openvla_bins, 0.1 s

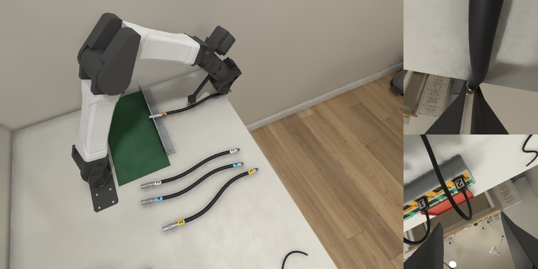R 135 469 300, 73 -3 68, -27 -93 25, 75. L 87 -163 767, 57 19 80, -38 -80 47, 11. Camera 603, -2 -49 -87

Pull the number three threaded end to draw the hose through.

128 128 128 128 128 128 255 121 132 124 127 126 131 5
